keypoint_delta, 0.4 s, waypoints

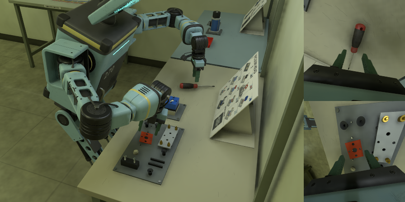R -9 795 921, -21 98 4, 97 22 -13, 62. L 252 786 1365, 0 100 0, -10 0 100, 48. Base. Camera 856, 0 57 82, 100 -1 0

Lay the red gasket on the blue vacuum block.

R492538503502500497502499500 L500500500 B500500500
